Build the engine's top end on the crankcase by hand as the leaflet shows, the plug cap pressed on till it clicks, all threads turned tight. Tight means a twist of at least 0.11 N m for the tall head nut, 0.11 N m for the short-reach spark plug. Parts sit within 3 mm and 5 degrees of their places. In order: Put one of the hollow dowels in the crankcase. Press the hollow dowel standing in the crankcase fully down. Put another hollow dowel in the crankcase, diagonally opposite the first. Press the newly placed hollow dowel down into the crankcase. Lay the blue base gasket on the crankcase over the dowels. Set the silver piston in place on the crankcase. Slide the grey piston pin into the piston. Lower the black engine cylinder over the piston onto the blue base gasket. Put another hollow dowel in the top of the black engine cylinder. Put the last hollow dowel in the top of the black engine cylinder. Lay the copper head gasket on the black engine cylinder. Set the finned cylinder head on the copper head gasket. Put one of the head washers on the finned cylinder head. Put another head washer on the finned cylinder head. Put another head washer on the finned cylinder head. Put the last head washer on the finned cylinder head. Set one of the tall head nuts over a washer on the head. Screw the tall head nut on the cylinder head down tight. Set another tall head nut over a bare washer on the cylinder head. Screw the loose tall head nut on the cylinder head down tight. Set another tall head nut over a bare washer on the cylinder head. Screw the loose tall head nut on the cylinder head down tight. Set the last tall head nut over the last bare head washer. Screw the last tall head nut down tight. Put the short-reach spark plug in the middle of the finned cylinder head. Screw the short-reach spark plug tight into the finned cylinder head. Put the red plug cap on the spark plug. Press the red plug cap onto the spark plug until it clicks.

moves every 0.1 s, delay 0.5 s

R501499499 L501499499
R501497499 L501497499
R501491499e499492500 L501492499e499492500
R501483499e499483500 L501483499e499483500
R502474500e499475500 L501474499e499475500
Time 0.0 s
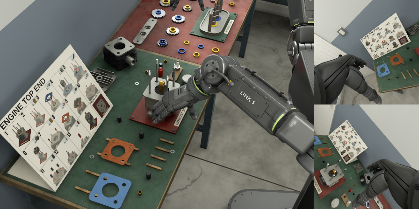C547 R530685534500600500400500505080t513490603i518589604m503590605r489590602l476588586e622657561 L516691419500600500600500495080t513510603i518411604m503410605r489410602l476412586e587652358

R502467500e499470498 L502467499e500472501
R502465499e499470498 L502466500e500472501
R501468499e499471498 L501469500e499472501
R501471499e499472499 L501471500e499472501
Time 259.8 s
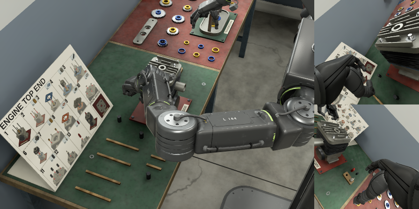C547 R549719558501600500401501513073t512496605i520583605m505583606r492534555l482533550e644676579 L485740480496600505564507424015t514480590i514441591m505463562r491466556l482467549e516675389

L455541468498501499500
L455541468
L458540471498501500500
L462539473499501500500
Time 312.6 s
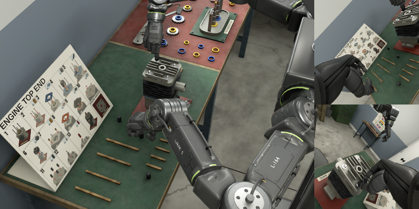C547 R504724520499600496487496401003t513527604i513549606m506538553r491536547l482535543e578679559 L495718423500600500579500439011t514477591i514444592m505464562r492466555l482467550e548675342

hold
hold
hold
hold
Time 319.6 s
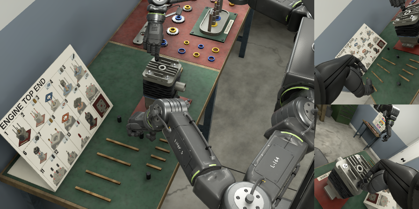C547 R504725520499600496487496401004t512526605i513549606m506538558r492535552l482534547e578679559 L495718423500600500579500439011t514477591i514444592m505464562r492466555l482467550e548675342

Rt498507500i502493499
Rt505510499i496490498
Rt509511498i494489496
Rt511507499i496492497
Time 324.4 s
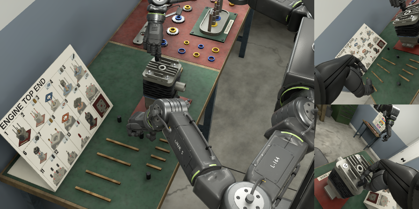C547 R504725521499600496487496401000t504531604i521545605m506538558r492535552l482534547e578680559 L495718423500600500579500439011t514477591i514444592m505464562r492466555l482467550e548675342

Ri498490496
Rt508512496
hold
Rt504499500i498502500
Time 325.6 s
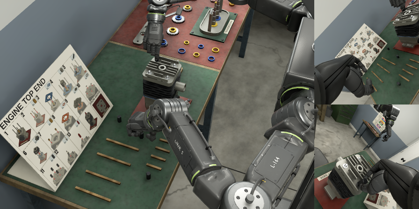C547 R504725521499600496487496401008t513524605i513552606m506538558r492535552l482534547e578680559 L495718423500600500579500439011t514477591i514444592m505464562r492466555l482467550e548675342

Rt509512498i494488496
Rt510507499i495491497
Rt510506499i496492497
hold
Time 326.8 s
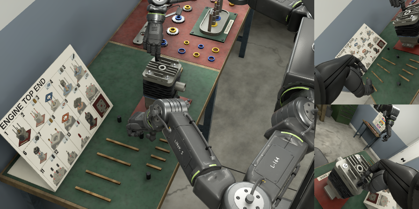C547 R504725520499600496487496401001t508528605i519547606m506538558r492535552l482534547e578680559 L495718423500600500579500439011t514477591i514444592m505464562r492466555l482467550e548675342

Rt502496500i499505500
Rt500497499i501504499
Rt494499500i505502500
Rt490502500i509498500
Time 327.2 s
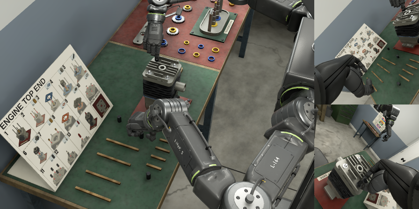C547 R504725520499600496487496401003t511527605i514548606m506538558r492535552l482534547e578680559 L495718423500600500579500439011t514477591i514444592m505464562r492466555l482467550e548675342

Rt489505500i510495500
Rt494506499i506494499
Rt501508499i500492499
Rt507511498i495489497
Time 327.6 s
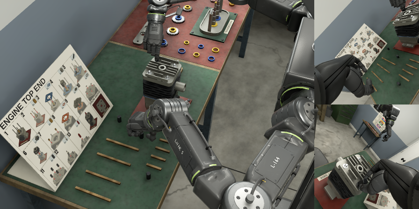C547 R504725520499600496487496401009t514523605i513553606m506538558r492535552l482534547e578680559 L495718423500600500579500439011t514477591i514444592m505464562r492466555l482467550e548675342

Rt509511498i494488496
Rt510507499i496493497
Ri496493497
Rt510508498
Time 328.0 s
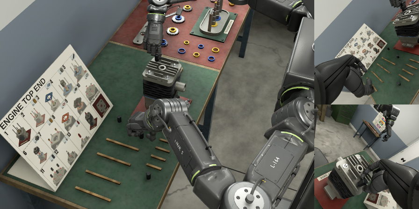C547 R504725520499600496487496401003t502527605i524549605m506538558r492535552l482534547e578680559 L495718423500600500579500439011t514477591i514444592m505464562r492466555l482467550e548675342

Ri496492496
Rt509510497
Rt509511496i496491496
Rt509511496
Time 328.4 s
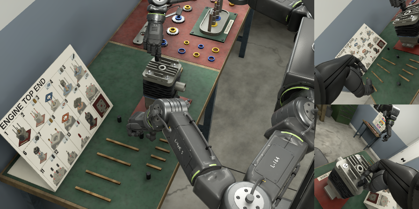C547 R504725521499600496487496401000t504531604i521545605m506538558r492535552l482534547e578680559 L495718423500600500579500439011t514477591i514444592m505464562r492466555l482467550e548675342

Rt508512496i499489496
hold
Rt502499500i499502500
Rt502496500i499505500
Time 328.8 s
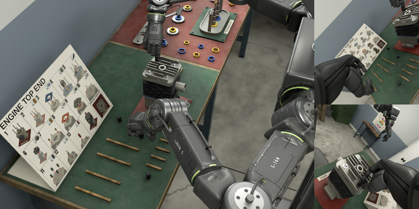C547 R504725520499600496487496401001t508528605i518547605m506538558r492535552l482534547e578680559 L495718423500600500579500439011t514477591i514444592m505464562r492466555l482467550e548675342

Rt501496500
Rt496498500i503503500
Rt491501500i508499500
Rt489504500i510496500
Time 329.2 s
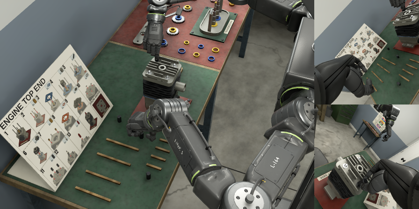C547 R504725521499600496487496401003t512527605i514549606m506538558r492535552l482534547e578680559 L495718423500600500579500439011t514477591i514444592m505464562r492466555l482467550e548675342

Rt492506500i508494500
Rt498507499i502493499
Rt505510499i496490498
Rt509511498i494489496
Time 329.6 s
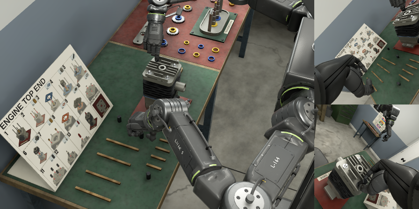C547 R504725520499600496487496401009t513523605i514553606m506538558r492535552l482534547e578680559 L495718423500600500579500439011t514477591i514444592m505464562r492466555l482467550e548675342

Rt511507499i496492497
Ri497493497
Rt510507498i497493497
Ri496492496
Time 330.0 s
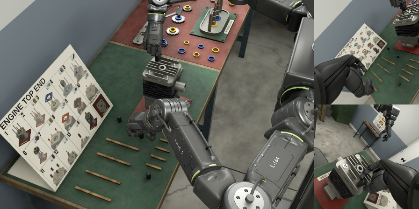C547 R504725520499600496487496401001t502529605i524547606m506538558r492535552l482534547e578680559 L495718423500600500579500439011t514477591i514444592m505464562r492466555l482467550e548675342

Rt509509497
Rt509510496i496491496
Rt509511496
hold
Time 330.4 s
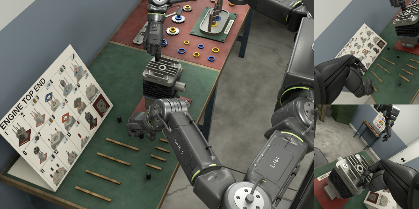C547 R504725520499600496487496401000t505530605i521545605m506538558r492535552l482534547e578680559 L495718423500600500579500439011t514477591i514444592m505464562r492466555l482467550e548675342

Rt507513496
Rt503500500i499501500
Rt503497500i499504500
Rt502496500i499505500
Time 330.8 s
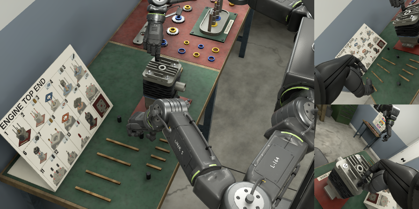C547 R504725520499600496487496401002t508528605i517548605m506538558r492535552l482534547e578680559 L495718423500600500579500439011t514477591i514444592m505464562r492466555l482467550e548675342

Rt498497500i501503500
Rt493499500i506501500
Rt489503500i509497500
Rt490505500i510495500
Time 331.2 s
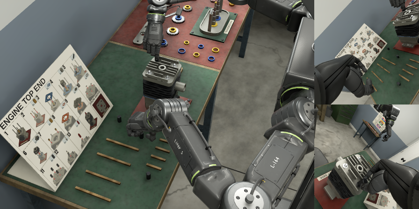C547 R504725520499600496487496401004t512527605i514549606m506538558r492535552l482534547e578680559 L495718423500600500579500439011t514477591i514444592m505464562r492466555l482467550e548675342

Rt496507499i505494499
Rt503509499i499492498
Rt508511498i494489497
Rt509511498i494489497
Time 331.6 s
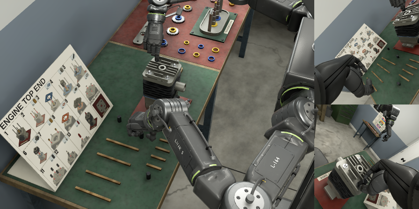C547 R504725520499600496487496401010t511523605i515553606m506538558r492535552l482534547e578680559 L495718423500600500579500439011t514477591i514444592m505464562r492466555l482467550e548675342

Rt510507499i496493498
hold
Rt510508498i497492496
Ri496492496
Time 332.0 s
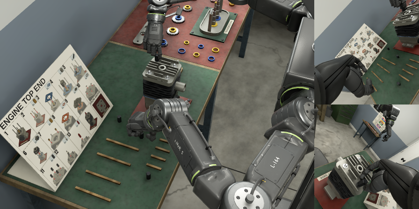C547 R504725520499600496487496401000t503530604i524546605m506538558r492535552l482534547e578680559 L495718423500600500579500439011t514477591i514444592m505464562r492466555l482467550e548675342

Rt509510497i496491496
Rt509511496
Ri498490496
Rt507513496
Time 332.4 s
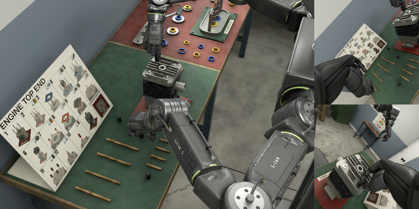C547 R504725520499600496487496401000t506529605i520546606m506538558r492535552l482534547e578680559 L495718423500600500579500439011t514477591i514444592m505464562r492466555l482467550e548675342

Rt506513496
Rt502498499i500503500
Rt502496499i500505500
R502500500t500496500
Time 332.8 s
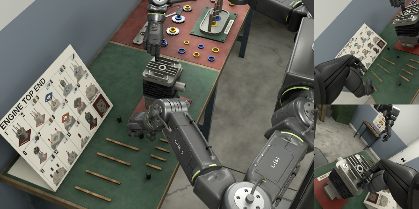C547 R504725520499600496487496401003t509527605i516548606m506538558r492535552l482534547e578680559 L495718423500600500579500439011t514477591i514444592m505464562r492466555l482467550e548675342

Rt495498500i504502500
Rt490501500i508499500
Rt489505500i510496500
Rt493506500i507495500
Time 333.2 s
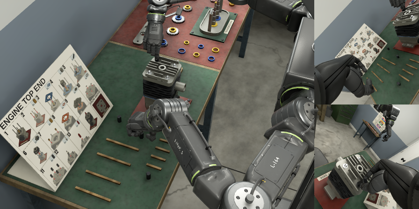C547 R504725520499600496487496401004t513527605i513549606m506538558r492535552l482534547e578680559 L495718423500600500579500439011t514477591i514444592m505464562r492466555l482467550e548675342

Rt500508500i501493499
Rt507510499i496490497
Rt509511498i494488496
Rt510507499i496492498
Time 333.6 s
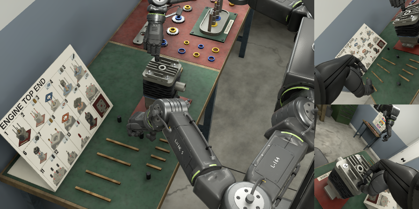C547 R504725520499600496487496401009t509523604i517553606m506538558r492535552l482534547e578680559 L495718423500600500579500439011t514477591i514444592m505464562r492466555l482467550e548675342

hold
Rt510508498i497493497
Ri496492496
Rt510510497
